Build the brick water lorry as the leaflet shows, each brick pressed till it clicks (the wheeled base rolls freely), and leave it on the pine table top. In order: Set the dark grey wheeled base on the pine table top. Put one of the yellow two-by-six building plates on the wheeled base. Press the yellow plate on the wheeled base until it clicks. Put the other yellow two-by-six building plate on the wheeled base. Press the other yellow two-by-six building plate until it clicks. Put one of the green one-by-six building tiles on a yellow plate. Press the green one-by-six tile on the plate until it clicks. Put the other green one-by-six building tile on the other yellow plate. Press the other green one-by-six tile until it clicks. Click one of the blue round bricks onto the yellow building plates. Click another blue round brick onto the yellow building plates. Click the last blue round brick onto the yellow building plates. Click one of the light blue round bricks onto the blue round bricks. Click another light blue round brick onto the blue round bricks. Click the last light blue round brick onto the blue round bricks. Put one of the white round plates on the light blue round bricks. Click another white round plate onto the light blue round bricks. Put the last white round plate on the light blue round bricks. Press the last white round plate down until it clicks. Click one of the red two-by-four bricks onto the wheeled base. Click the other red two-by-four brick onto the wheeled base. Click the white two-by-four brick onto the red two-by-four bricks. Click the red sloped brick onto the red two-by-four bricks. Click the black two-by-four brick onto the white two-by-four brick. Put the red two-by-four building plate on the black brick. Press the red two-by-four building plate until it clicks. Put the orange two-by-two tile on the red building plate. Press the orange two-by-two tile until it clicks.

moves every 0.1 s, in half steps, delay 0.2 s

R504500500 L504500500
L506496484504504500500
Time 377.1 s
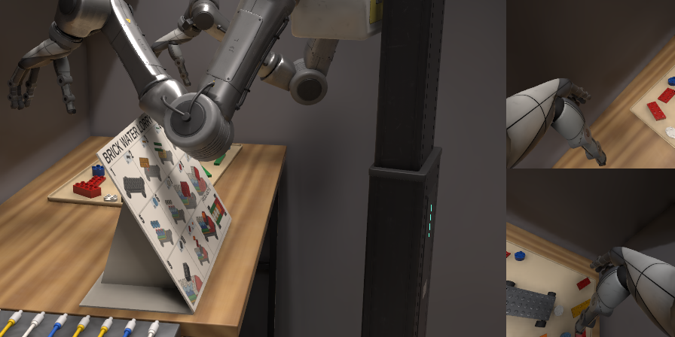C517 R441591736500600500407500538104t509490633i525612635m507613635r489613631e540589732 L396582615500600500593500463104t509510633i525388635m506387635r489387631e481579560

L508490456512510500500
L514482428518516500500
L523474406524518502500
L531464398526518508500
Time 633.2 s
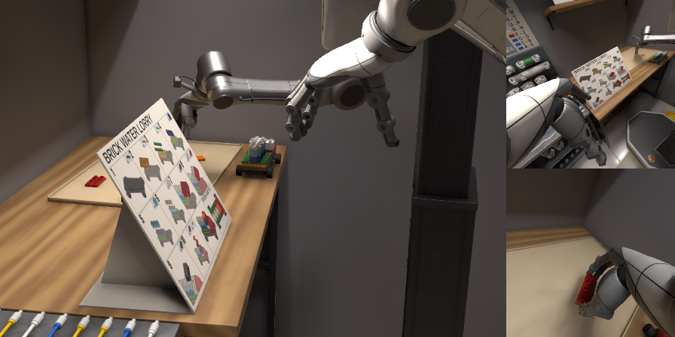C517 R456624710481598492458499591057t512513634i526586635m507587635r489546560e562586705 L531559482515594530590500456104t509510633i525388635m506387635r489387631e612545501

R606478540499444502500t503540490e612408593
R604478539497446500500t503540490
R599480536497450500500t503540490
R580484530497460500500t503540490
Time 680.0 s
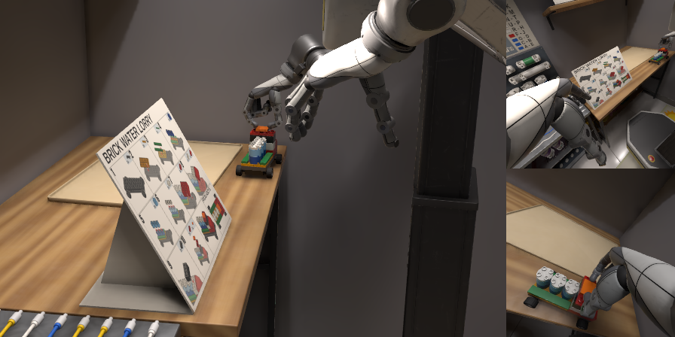C517 R507618719496599486404500527013t516529622i518570624m507547572r489545564e621546730 L531559482515594530590500456104t509510633i525388635m506387635r489387631e612545501

R504506501t500505499r500500499
R508506499t500506499i501495498m500501499r500500498
R506504500t500507499i501494498m500501498r500501497e484504510
Rt499507499i501492498m500501497e479504511
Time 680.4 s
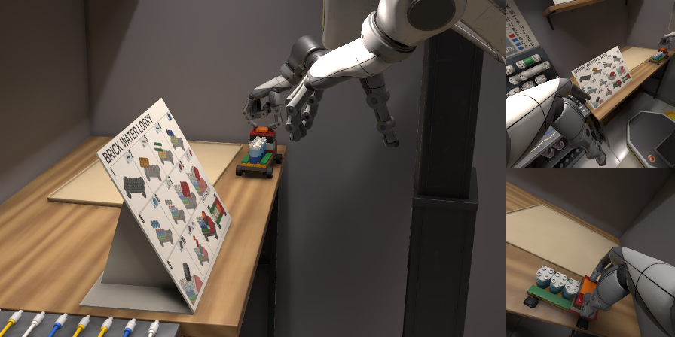C517 R507619719496599486404500527014t516529622i518570623m507547572r489545564e621547730 L531559482515594530590500456104t509510633i525388635m506387635r489387631e612545501

R503506503t499507498i501491497r500501498
Rt499507498m500500498
Rt499508498
Rt499508498
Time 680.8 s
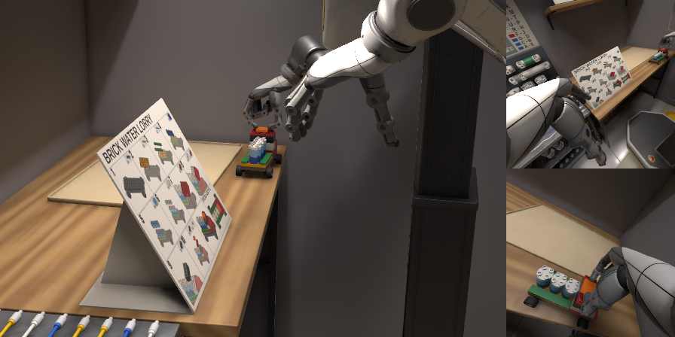C517 R507619719496599486404500527014t516529622i518570623m507548569r489546561e621546730 L531559482515594530590500456104t509510633i525388635m506387635r489387631e612545501

Rt500506499i501494498
R503504500t500502499i500498499
Rt500499500i500501500
R503502503
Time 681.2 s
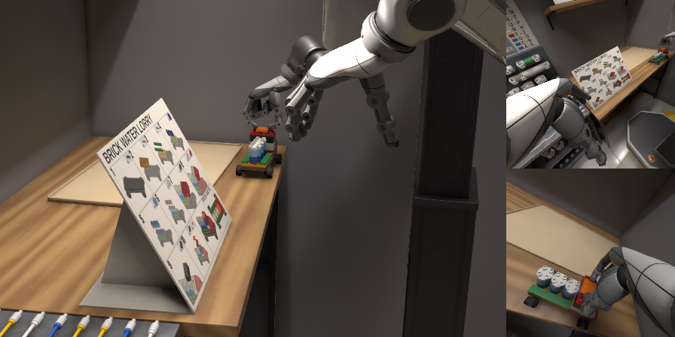C517 R507619719496599486404500527014t516529622i518570623m507548568r489546560e621546730 L531559482515594530590500456104t509510633i525388635m506387635r489387631e612545501

R503498503t500498500i500501500
R504492501i500502500
R503488500t499496500i499505500m500499505r500498504
R502492501i499506500m500499506r500499506
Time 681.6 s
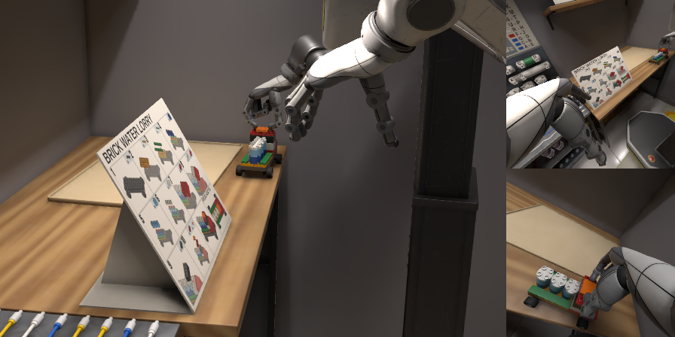C517 R507618719496599486404500527015t516528622i518571623m507548568r489546560e621546730 L531559482515594530590500456104t509510633i525388635m506387635r489387631e612545501

Rm500500506r500499506
Rm500500507r500499506
R504502501m500500506r500499505
Rt500502500i500499500m500500505r500499504
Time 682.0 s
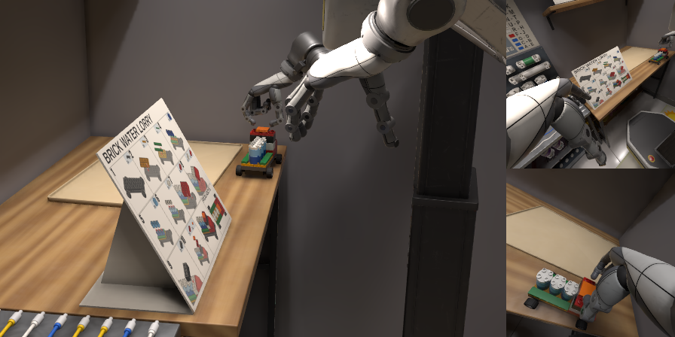C517 R507616719496599486404500527021t515525622i517577623m507547574r489545566e621545731 L531559482515594530590500456104t509510633i525388635m506387635r489387631e612545501

R504504501502500501500t501505500i501496500
R504504501506498500500m500500501
R504504501507498498500t501505500i501496501
R503502503507498498500t501505500i500496501
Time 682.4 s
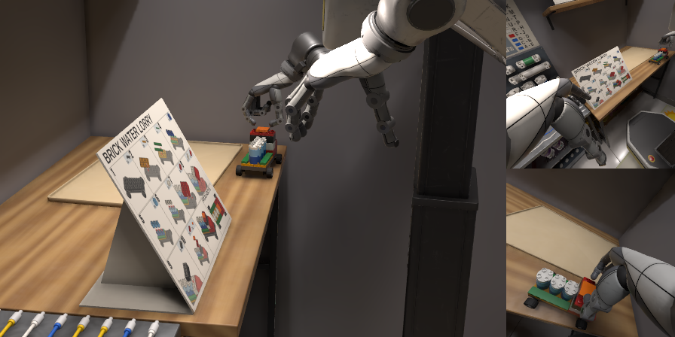C517 R507617719495599487404499527018t516527622i518575623m507547580r489544571e621545731 L531559482515594530590500456104t509510633i525388635m506387635r489387631e612545501

R504504501506496500500t501505500i500496500
R504504501507496498500t501505500i500494500
R504504501505498497500t501505500i501494500
R502502501504498498500t501505500
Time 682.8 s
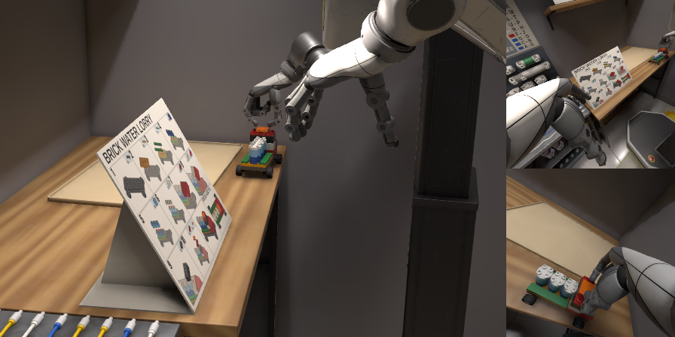C517 R507617719497600492403499524009t517533622i518570624m507547580r489544571e621545730 L531559482515594530590500456104t509510633i525388635m506387635r489387631e612545501

R503502503506498500500t501505500i501494500
R504504501507496498500t501505500i500494500
R506504500507496498500t501505500i500494500
R504504501507498498500t501505500i501494499
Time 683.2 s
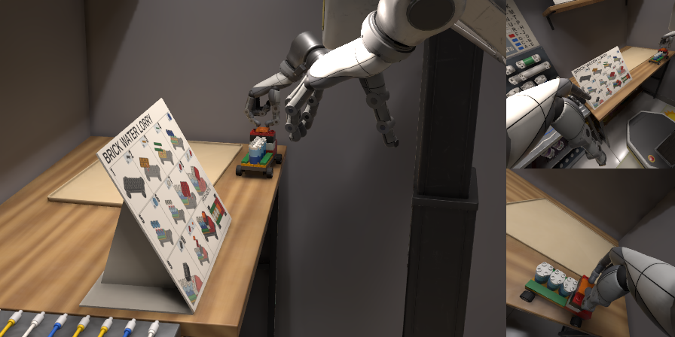C517 R508617720499600496403500523000t518539622i519564624m507547580r489544571e620546730 L531559482515594530590500456104t509510633i525388635m506387635r489387631e612545501

Rt501505500i501494499
R503506503t500503499i501496498
R503516503t501511495i502489494m500500497r500500498
R503526500t501507497i501493496r500500497
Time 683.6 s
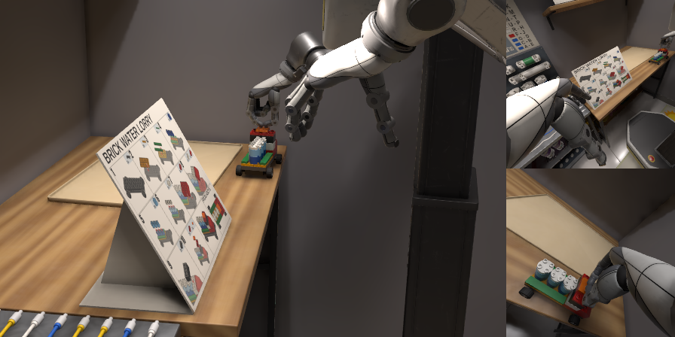C517 R508617720500600500402500521000t519544623i520558624m507547580r489544571e620547730 L531559482515594530590500456104t509510633i525388635m506387635r489387631e612545501

R504528501t500503500i500497500m500500496r500500497
R506528502t501511496i501490496m500500497r500500497
R506528502t502520491i503482490m500500497r500500497
R507528504t503525488i505478486m500500497r500500497
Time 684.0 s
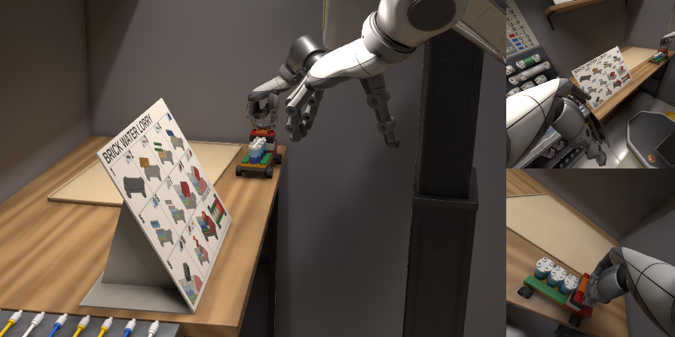C517 R507619720499600500402499521000t519544621i520555622m507547576r489544568e619548729 L531559482515594531590500456104t509510633i525388635m506387635r489387631e612545501

Rt503525489m500500497r500500497
Rt503524490i504480488m500500497r500501497
Rt499497503i499503504m500500507r500500506
R507524504t499495502i499508503m500500504r500499506
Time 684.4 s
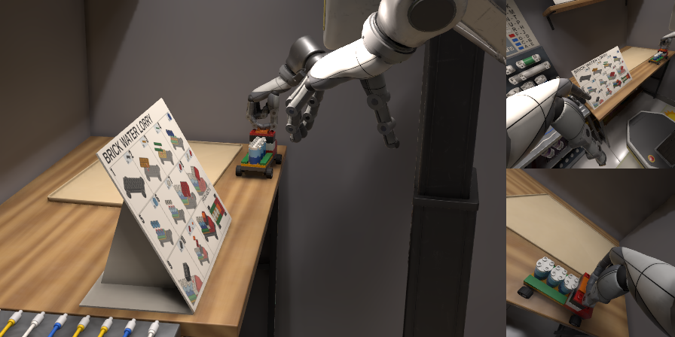C517 R507620720499600500402499521000t519545620i520554620m507547573r489544564e619549729 L531559482515594531590500456104t509510633i525388635m506387635r489387631e612545501

R507512504t498491502i498511503r500499506
R509500502t498489502i497516503m499500502r500500503
R506490502t497484503i496520504m499500502
R504482501t498485501i497520502
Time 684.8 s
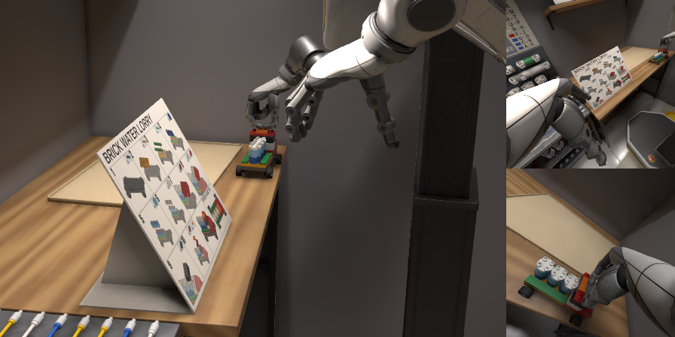C517 R508619720500600500402500521000t518541620i520559621m507547577r489543570e619548730 L531559482515594530590500456104t509510633i525388635m506387635r489387631e612545501

R500468500t499493500i499509500m500500502
R498462499t500499500i500499500
R500476500
Ri500496500
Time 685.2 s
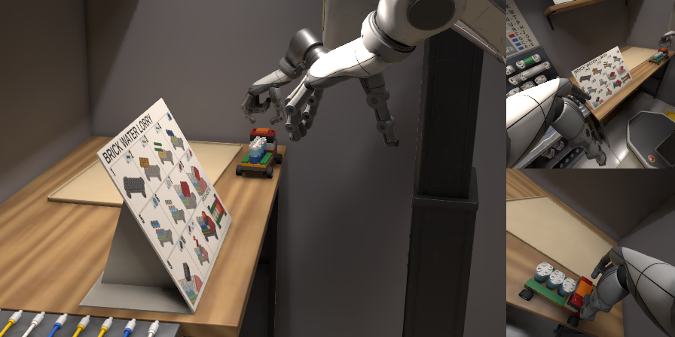C517 R507614720500600500402500521021t516526622i517579624m506547580r489543572e619546731 L531559482515594530590500456104t509510633i525388635m506387635r489387631e612545501

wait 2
Rt500500501i500501502m500500501
Rt498494506i500509508m500501510
Rt496480512i503522512m499515537
Rt494468510i506532509m499539550
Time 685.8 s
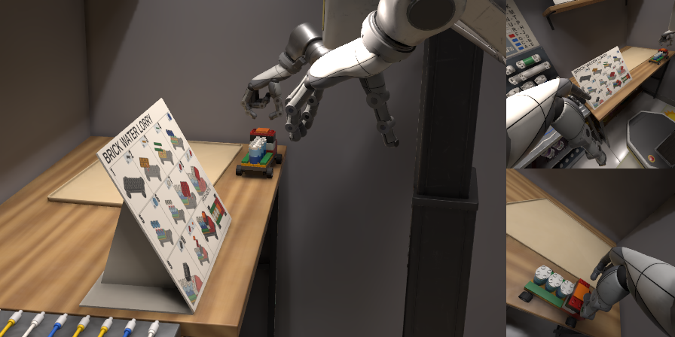C517 R507612720500600500402500521017t516527623i517575624m507547580r489543572e619544732 L531559482515594530590500456104t509510633i525388635m506387635r489387631e612545501

Rt495471505i508526503m501562542
Rt497482499i504511499m501545520
Rt499491498i503505499m501527503
Rm500511499
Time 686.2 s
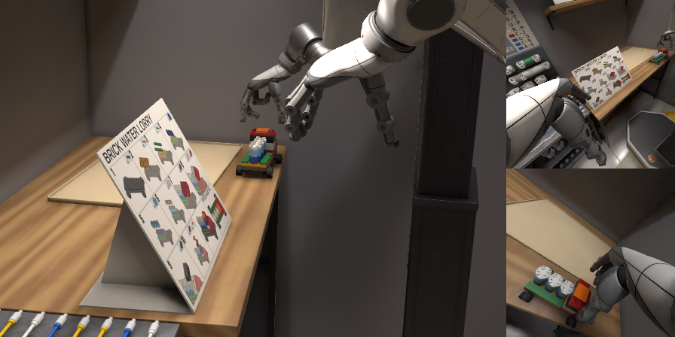C517 R507612720500600500402500521080t510498635i522608636m506582632r489543572e619544732 L531559482515594530590500456104t509510633i525388635m506387635r489387631e612545501

hold
hold
hold
hold
